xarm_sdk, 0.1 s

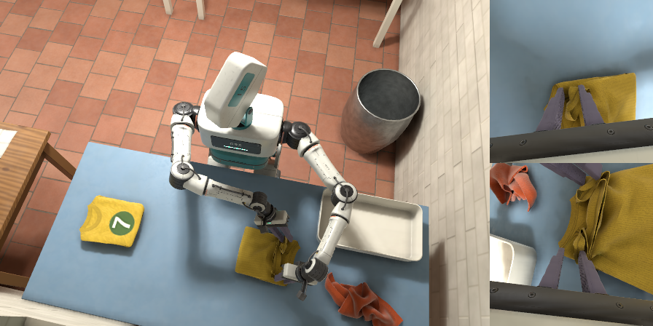R 435 269 43, 26 53 -81, 8 -84 -53, 30. L 600 277 42, 9 -35 -93, -2 -93 35, 30. Base. Camera 785 152 1536, -40 -7 -91, -19 98 1
right.set_servo_cartesian([434.5, 269.5, 42.6, -146.7, -15.0, -4.3])
right.set_gripper_position(196)
left.set_servo_cartesian([599.6, 276.6, 41.6, 159.1, -5.2, 0.9])
left.set_gripper_position(196)
base.move(0.0, 0.0, 0.0)

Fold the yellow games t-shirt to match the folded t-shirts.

right.set_servo_cartesian([434.8, 269.0, 42.3, -146.6, -15.0, -4.3])
right.set_gripper_position(197)
left.set_servo_cartesian([599.7, 276.4, 41.7, 159.1, -5.2, 0.9])
